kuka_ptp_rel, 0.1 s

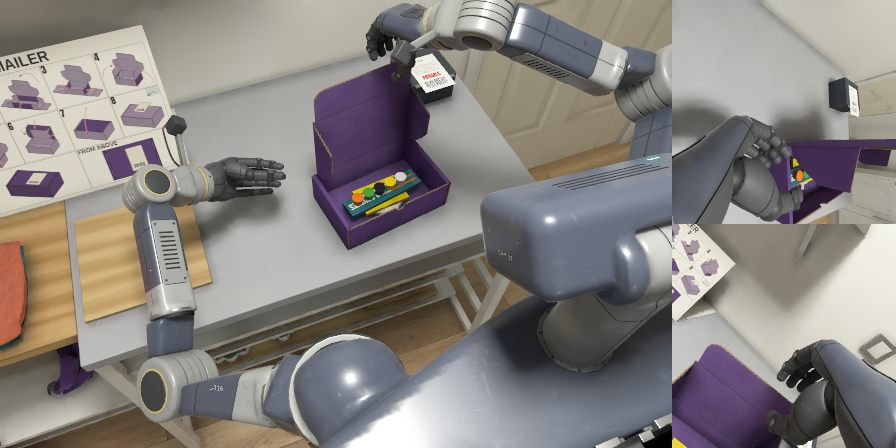R joints 28 109 -65 86 71 -79 45, 572 -43 1126, 24 7 -97, 93 27 25, 37, tips 15 21 124, 21 73 126, 4 73 125, -12 74 122, -27 76 109. L joints 50 62 -54 71 102 -83 55, 556 172 956, -27 -95 -19, -78 10 62, 38, tips 15 -20 124, 21 -73 125, 4 -74 125, -13 -74 122, -27 -76 109. Torso joints 470. Base. Camera -72 270 1715, 53 -17 -83, -34 -94 -2

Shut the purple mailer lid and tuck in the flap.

R: PTP_REL {A1 -3.72, A2 -1.16, A3 -1.13, A4 -1.90, A5 -3.19, A6 -1.11, A7 2.04}
R: GRIP(37.5)
L: PTP_REL {A1 -1.36, A2 -0.03, A3 0.86, A4 -2.81, A5 1.61, A6 -0.04, A7 -0.63}
L: GRIP(38.5)
